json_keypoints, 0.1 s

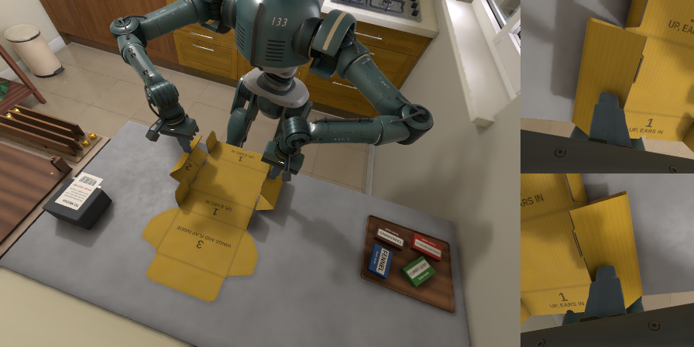R 461 -50 116, -3 14 -99, 23 -96 -14, 0. L 389 241 118, 4 -14 -99, 23 -96 15, 0. Base. Camera 804 386 762, -51 -24 -83, -52 85 8
{"right": {"points": [465.4, -66.8, 234.7, 458.9, -40.7, 117.3, 463.5, -59.9, 114.5]}, "left": {"points": [384.1, 258.1, 236.6, 391.7, 231.4, 119.4, 387.0, 250.6, 116.4]}, "base": [0.0, 0.0, 0.000]}

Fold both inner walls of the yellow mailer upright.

{"right": {"points": [458.5, -38.3, 228.8, 455.1, -24.1, 109.3, 459.8, -43.5, 108.5]}, "left": {"points": [391.7, 229.0, 229.0, 395.6, 214.4, 109.5, 390.9, 233.8, 108.6]}, "base": [0.1, 0.0, 0.000]}
